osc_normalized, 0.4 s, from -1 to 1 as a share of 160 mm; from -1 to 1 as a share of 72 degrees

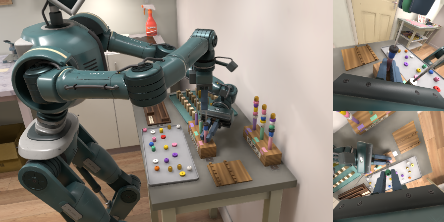R 480 -88 986, 0 0 -100, -5 -100 0, 16. L 485 -88 865, -44 -83 -34, -88 47 0, 11. Base. Camera 423 -1051 1478, -6 88 -47, 100 4 -6

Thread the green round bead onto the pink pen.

[0.001, -0.002, -0.147, 0.000, 0.000, 0.000, 0.82, 0.000, 0.000, 0.000, 0.000, 0.000, 0.000, 0.99, 0.000, 0.000, 0.000]
